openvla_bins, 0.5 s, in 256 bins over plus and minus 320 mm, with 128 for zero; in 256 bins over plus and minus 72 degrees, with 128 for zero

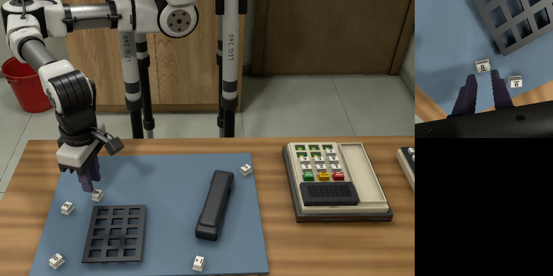R -242 90 936, 0 76 64, -28 62 -73, 22. Base. Camera 725, 0 -77 -64

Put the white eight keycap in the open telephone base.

130 137 135 128 128 128 71 128 128 128
